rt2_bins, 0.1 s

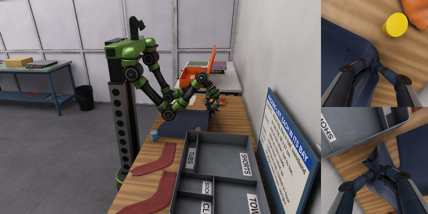R 618 -199 221, 5 -1 -100, -96 29 -5, 1, tips 0 -7 146, 12 11 147, -12 10 147. L 610 188 97, 5 1 -100, 94 35 5, 1, tips 0 9 146, 12 -9 147, -12 -8 147. Base. Camera 584 -1506 849, -22 88 -42, 97 22 -5

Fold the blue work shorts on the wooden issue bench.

0 128 128 128 128 128 128 255 128 128 128 128 128 128 128 128 128 128 128 128 128 128 128 255 128 128 128 128 128 128 128 128 128 117 128 128
